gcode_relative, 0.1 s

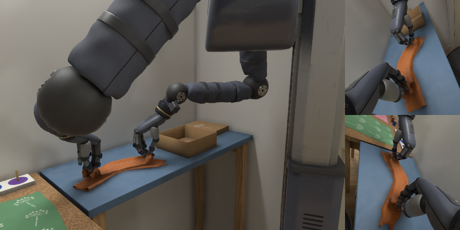R 360 -82 41, 0 0 -100, 90 43 0, 0, tips 16 42 122, 21 57 125, 4 56 124, -12 52 122, -28 54 109. L 462 80 42, 0 -1 -100, -2 100 -1, 0, tips 16 -43 122, 21 -57 125, 4 -56 124, -12 -52 122, -28 -53 109. Base. Camera -8 660 357, 34 -91 -22, -94 -34 -3

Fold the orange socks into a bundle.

T1 G91 G1 X-2.1 Y0.2 Z-4.3
T1 M100 (thumb) -0.2 -2.1 1.2
T1 M100 (index) 0.5 1.7 0.0
T2 G91 G1 X-1.9 Y2.4 Z-4.0
T2 M100 (thumb) 0.0 2.1 1.0
T2 M100 (index) -0.3 -1.0 0.2
T2 M100 (ring) 0.0 -1.1 0.0
T2 M100 (little) 0.0 -1.1 0.0
